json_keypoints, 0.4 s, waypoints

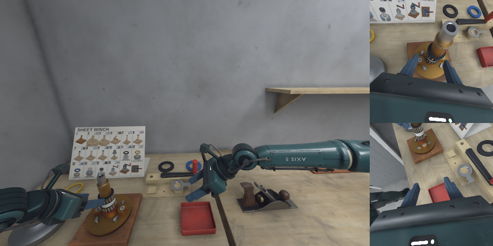R 420 -146 190, 32 64 -70, 89 -45 0, 62. L 510 182 153, 58 -40 -72, -56 -83 0, 62. Base. Head -18 19. Camera 118 -28 542, 90 -28 -33, -30 -95 0
{"right": {"points": [381.5, -222.9, 273.8, 383.1, -128.2, 189.6, 456.1, -164.7, 189.4]}, "left": {"points": [441.1, 229.4, 238.7, 487.1, 148.1, 152.9, 533.3, 215.9, 152.7]}, "base": [0.0, 0.0, 0.000], "head": [-0.306, 0.340]}

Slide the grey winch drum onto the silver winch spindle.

{"right": {"points": [381.7, -222.9, 274.0, 383.3, -128.2, 189.8, 456.3, -164.7, 189.6]}, "left": {"points": [503.9, 376.8, 268.0, 536.4, 293.6, 174.3, 591.8, 373.7, 172.9]}, "base": [0.1, 0.0, 0.000]}
